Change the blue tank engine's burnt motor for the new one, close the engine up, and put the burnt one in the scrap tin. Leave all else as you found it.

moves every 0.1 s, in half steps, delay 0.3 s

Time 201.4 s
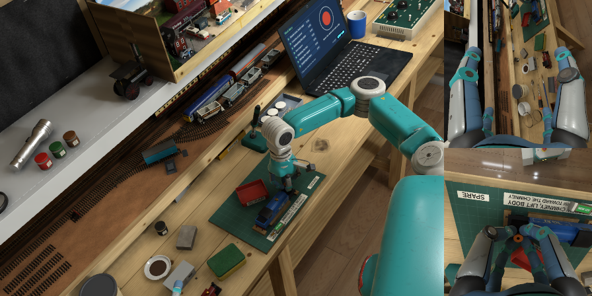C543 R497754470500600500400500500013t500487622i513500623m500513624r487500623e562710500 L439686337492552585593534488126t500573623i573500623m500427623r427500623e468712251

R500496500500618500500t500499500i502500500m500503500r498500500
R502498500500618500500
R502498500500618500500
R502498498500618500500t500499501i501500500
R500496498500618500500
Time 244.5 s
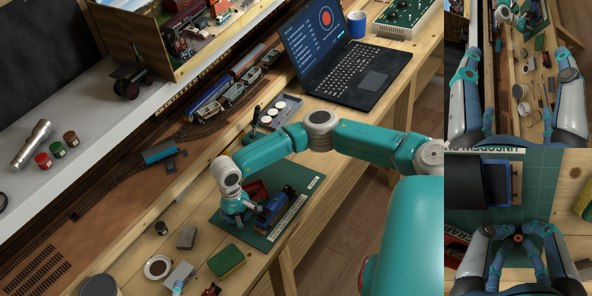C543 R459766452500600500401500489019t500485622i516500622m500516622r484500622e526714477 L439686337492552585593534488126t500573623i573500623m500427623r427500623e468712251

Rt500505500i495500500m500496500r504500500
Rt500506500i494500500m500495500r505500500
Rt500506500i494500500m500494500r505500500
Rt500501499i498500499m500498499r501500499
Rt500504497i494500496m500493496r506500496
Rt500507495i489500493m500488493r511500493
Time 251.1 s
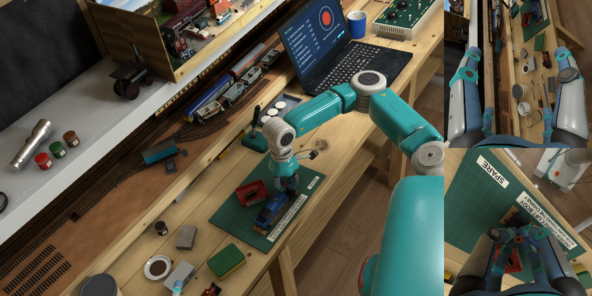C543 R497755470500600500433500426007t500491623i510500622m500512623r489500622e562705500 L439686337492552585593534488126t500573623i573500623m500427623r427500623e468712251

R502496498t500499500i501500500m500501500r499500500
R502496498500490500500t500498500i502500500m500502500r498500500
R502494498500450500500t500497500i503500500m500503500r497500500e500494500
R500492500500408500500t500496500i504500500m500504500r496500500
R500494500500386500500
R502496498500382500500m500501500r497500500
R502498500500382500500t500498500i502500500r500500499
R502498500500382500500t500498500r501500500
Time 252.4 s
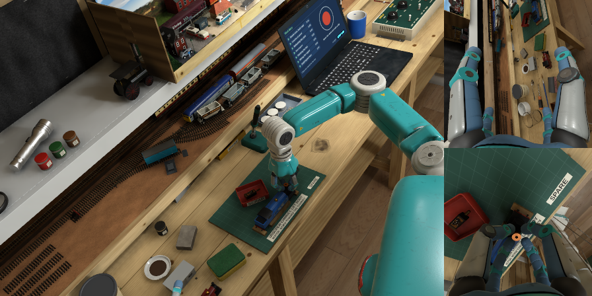C543 R497754469500600500581500441019t500484623i516500623m500516623r484500623e562705500 L439686337492552585593534488126t500573623i573500623m500427623r427500623e468712251

R500496500500382502500
R502496500500382500500
R502498498500382500500e500494500
R502498498500382500500
R502496500500382500500
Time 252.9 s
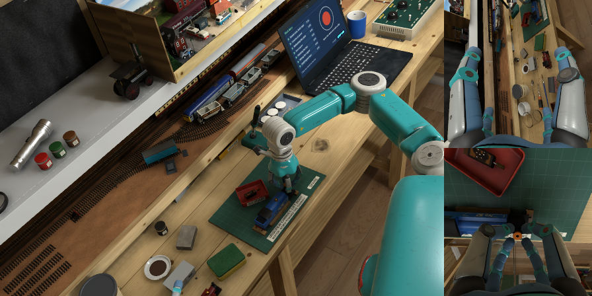C543 R497754470500600500590500544020t500483623i516500623m500517623r483500623e562706500 L439686337492552585593534488126t500573623i573500623m500427623r427500623e468712251

R502498500500382500500
R500498500500382500500
R500498498500382500500
R502496498500382500500
R502496500500382500500
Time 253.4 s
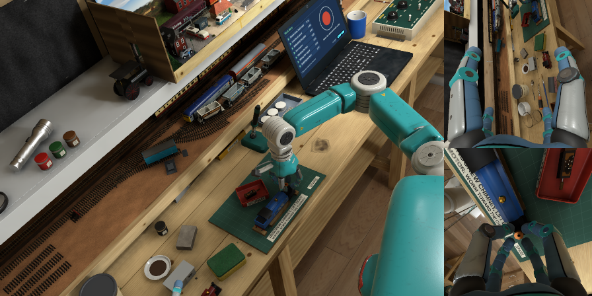C543 R497754470500600500512500599020t500483623i516500623m500517623r483500623e562705500 L439686337492552585593534488126t500573623i573500623m500427623r427500623e468712251

R502498500500382502500
R500498500500382502500
R502498500500382500500
R502500498500382498500
R502502498500390500500
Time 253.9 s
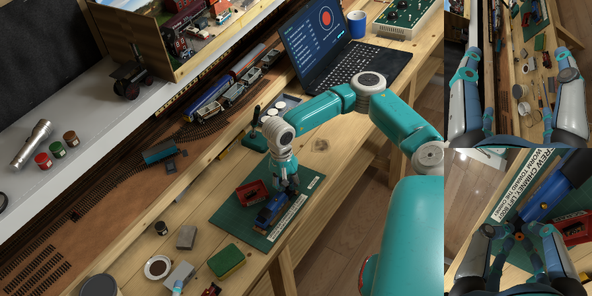C543 R497754469500600500417500556020t500483623i516500623m500517623r483500623e562706500 L439686337492552585593534488126t500573623i573500623m500427623r427500623e468712251

R500502500500432500500
R500498500500474500500
hold
R502498498
R502498498t500504500i497500500m500496500r504500500
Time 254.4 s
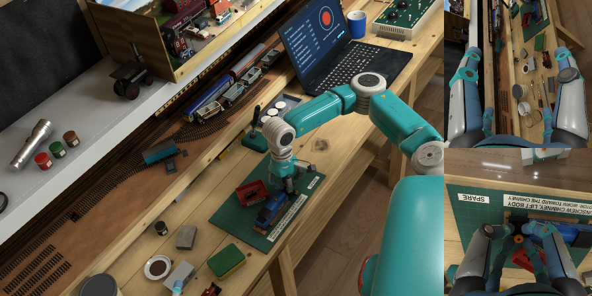C543 R497754470500600500403500475020t500483623i516500623m500517623r483500623e562707500 L439686337492552585593534488126t500573623i573500623m500427623r427500623e468712251

R500498500t500505500i496500500r505500500
Rt500505500i496500500m500495500
Rt500505500i495500500m500495500r505500500
Rt500505500i495500500m500495500r505500500
Rt500505500i495500500m500499500r505500500
R500498498500508500500t500502499i498500499m500497499r502500499
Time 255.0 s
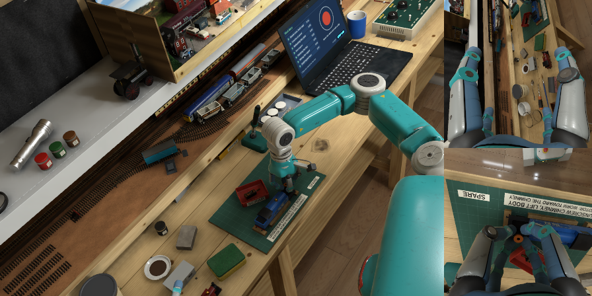C543 R497755470500600500403500475011t500489623i513500623m500513623r488500623e562707500 L439686337492552585593534488126t500573623i573500623m500427623r427500623e468712251

R500498498500550500500t500505497i494500496m500492496r507500496
R500498500500592500500t500508494i489500493m500486492r512500492
R500498500500612500500t500510494i487500493m500485492r514500492e500494500
R502496498500618500500m500486492
R502496498500620500500t500509495m500487493
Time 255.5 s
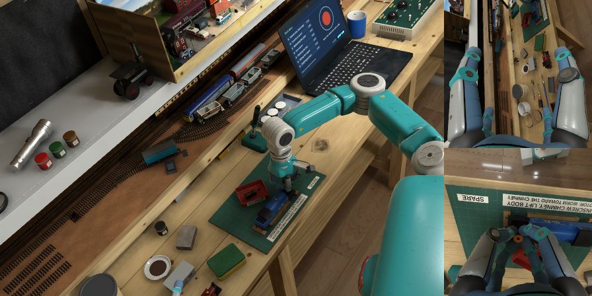C543 R497755470500600500400500499008t500490624i511500623m500512624r489500623e561707500 L439686337492552585593534488126t500573623i573500623m500427623r427500623e468712251

R502496500500618500500
R502496500500618500500
R502496500500618500500
R502496500500618500500
R502498500500618500500
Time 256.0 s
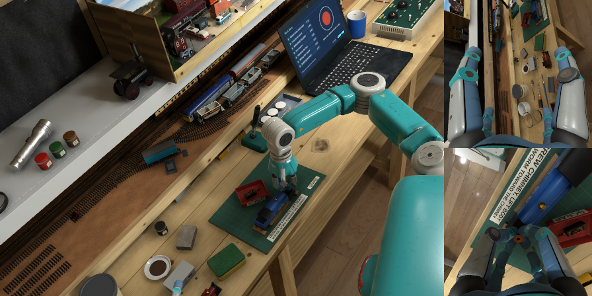C543 R497755469500600500463500593007t500491623i510500623m500511623r490500623e562706500 L439686337492552585593534488126t500573623i573500623m500427623r427500623e468712251

R502498500500620500500
R502496500500618498500e498492500
R502496500500618498500
R502496500500618500500
R502496498502618500500
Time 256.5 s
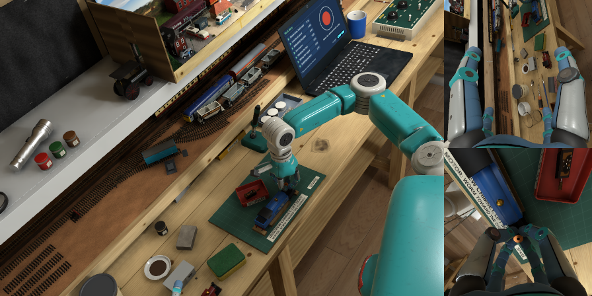C543 R497755470500600500557500582007t500491623i510500623m500511623r490500623e562706500 L439686337492552585593534488126t500573623i573500623m500427623r427500623e468712251

R502496498500620500500
R502496498500620500500
R502496498500618500500
R502496498500618500500
R502496498500618500500
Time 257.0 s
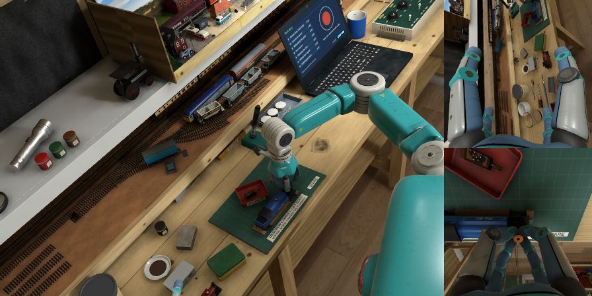C543 R497755470500600500599500487007t500491623i510500623m500511623r490500623e562706500 L439686337492552585593534488126t500573623i573500623m500427623r427500623e468712251

R502498500500618500500
R500498498500618500500e498494500
R500496498500618500500
R500496498500618500500
R502496498500618500500
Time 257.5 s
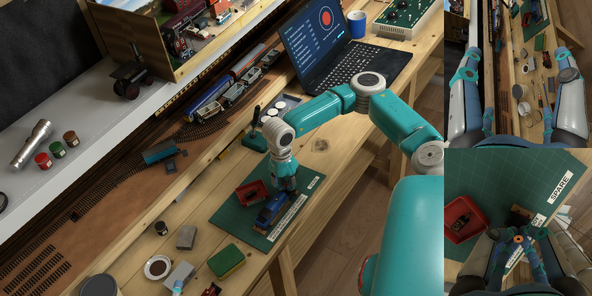C543 R497755470500600500534500406007t500491623i510500623m500511623r490500623e562706500 L439686337492552585593534488126t500573623i573500623m500427623r427500623e468712251

R502498498498610500500
R502498500498570500500
R502498500500526500500
hold
hold
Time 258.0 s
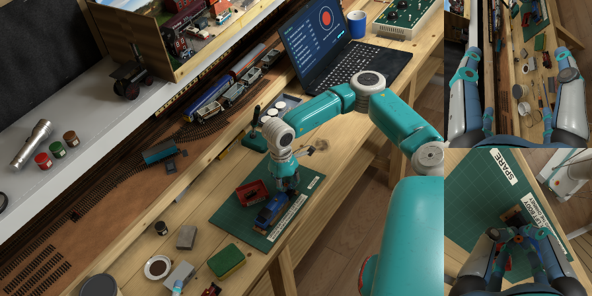C543 R497755470500600500435500424007t500491623i510500623m500511623r490500623e562705500 L439686337492552585593534488126t500573623i573500623m500427623r427500623e468712251

Rt500507497i491500495m500490495r509500495
R500496498t500502499i497500499m500497499r503500499
Rt500499500i501500500m500501500r499500500
R502496498500490500500t500498500i502500500m500502500r498500500
R502494498500450500500t500497500i503500500m500503500r497500500
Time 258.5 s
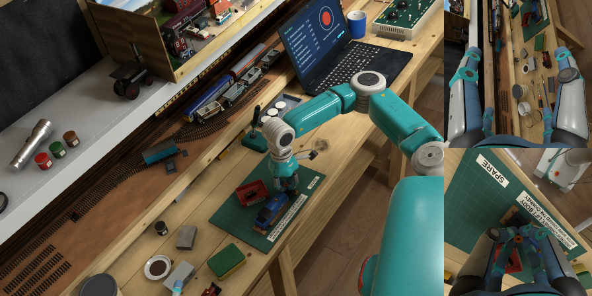C543 R497755470500600500433500426007t500490623i510500623m500511623r489500623e562705500 L439686337492552585593534488126t500573623i573500623m500427623r427500623e468712251

R502492500500408500500t500496500i504500500m500504500r496500500
R500494500500388500500t500495500i505500500m500504500r495500500
R502496500500382500500i503500500
R502498498500382500500i502500500r498500500
R502498498500382500500
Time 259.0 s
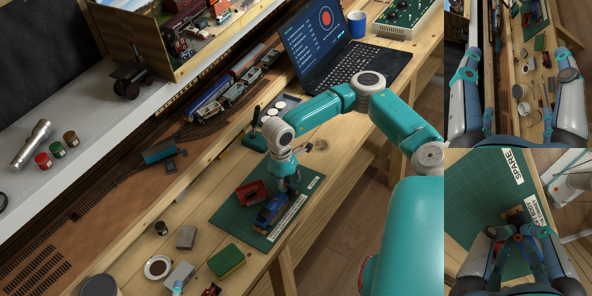C543 R497754470500600500484500401017t500485623i514500623m500515623r485500623e562705500 L439686337492552585593534488126t500573623i573500623m500427623r427500623e468712251

R500496498500382502500
R500496500500382502500
R502498500500382500500e500492500
R502498500500382500500
R502496500500382502500
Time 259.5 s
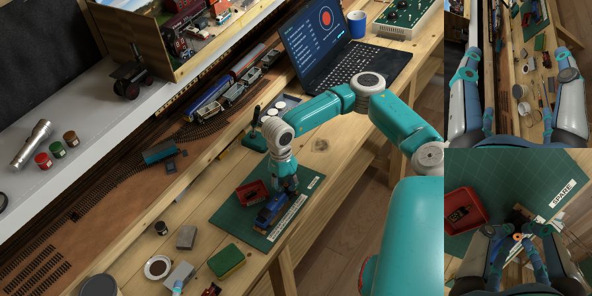C543 R497754469500600500580500440020t500483623i516500623m500517623r483500623e562706500 L439686337492552585593534488126t500573623i573500623m500427623r427500623e468712251

R502498500500382502500
R502498500500382500500
R500498498502382500500
R500496498500382502500
R502496498500382500500
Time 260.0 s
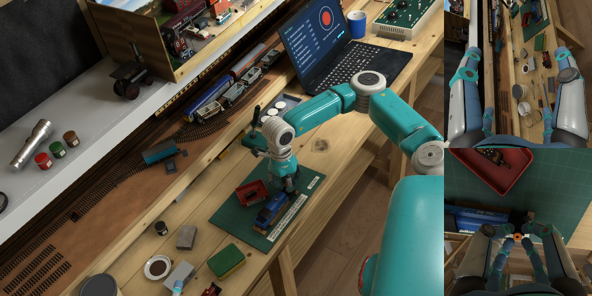C543 R497754470500600500590500544020t500483623i516500623m500517623r483500623e562705500 L439686337492552585593534488126t500573623i573500623m500427623r427500623e468712251

R502496500500382500500
R502498500500382500500
R502498500500382500500
R502498498500382500500
R500498498500382500500
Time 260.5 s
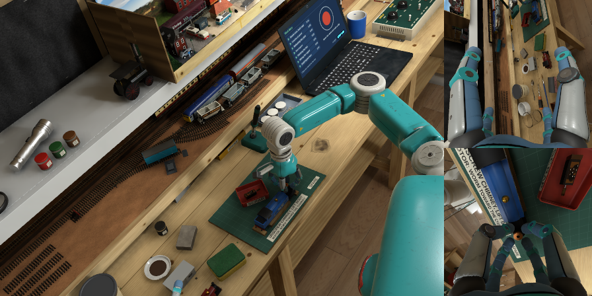C543 R497754470500600500491500600021t500483623i516500623m500517623r483500623e562706500 L439686337492552585593534488126t500573623i573500623m500427623r427500623e468712251

R500498500500382500500
R502498500500382500500
R502498498500382500500
R502500498500382500500
R500502498498390500500
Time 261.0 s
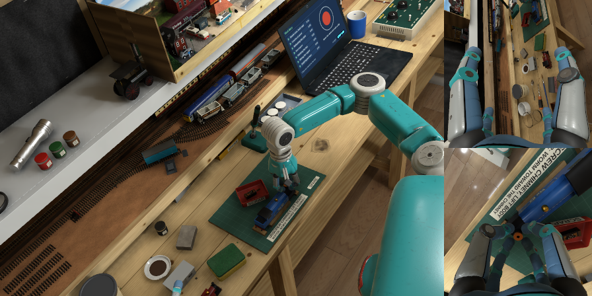C543 R497754470500600500407500538021t500483623i516500623m500517623r483500623e561707500 L439686337492552585593534488126t500573623i573500623m500427623r427500623e468712251

R500500500498430500500
R502498500500474500500
hold
hold
Rt500505500i496500500m500495500r505500500
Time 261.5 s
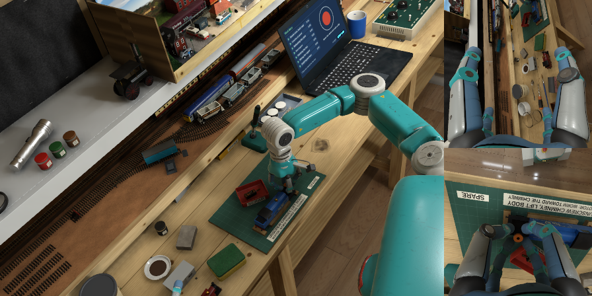C543 R497755470501600500403500475021t500483623i516500623m500517623r483500623e561707500 L439686337492552585593534488126t500573623i573500623m500427623r427500623e468712251

Rt500506500i495500500m500494500
Rt500506500r506500500
Rt500506500i495500500m500494500r506500500
Rt500506500i495500500m500499500r506500500
Rt500501499i499500499m500499499r506500499
Rt500504497i494500497m500493496r506500496
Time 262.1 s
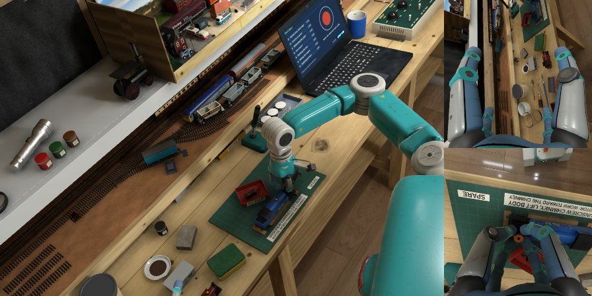C543 R497755470500600500403500475011t500489624i513500623m500513624r488500624e561707500 L439686337492552585593534488126t500573623i573500623m500427623r427500623e468712251

Rt500507495i490500494m500487493r511500493
R500498498500508500500t500509495i487500493m500485493r512500492
R500496498500548502500
R500496498500592500500m500487494
R502496498500614500500e500494500
